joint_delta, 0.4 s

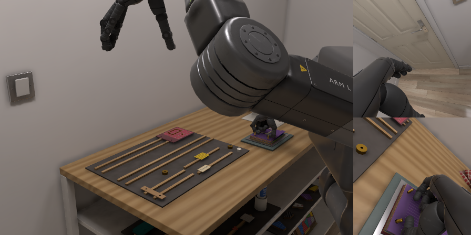R joints -46 27 65 97 61 -57 -15, 95 -674 26, 0 0 -100, 81 -59 0, 19, tips 17 23 106, 17 70 107, 6 44 74, -10 40 66, -21 39 60. L joints 112 22 -61 88 74 -112 59, 465 82 531, 0 0 -100, -100 0 0, 96, tips 15 12 123, 21 -106 124, 4 -106 125, -13 -107 122, -28 -104 102. Torso joints 361. Base. Camera 331 787 646, 8 -93 -35, -100 -9 0

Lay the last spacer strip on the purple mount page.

R477510513578510456527501t501500500i499501500m500500500r499500500l501500500 L500501500500500500499500 B500500500
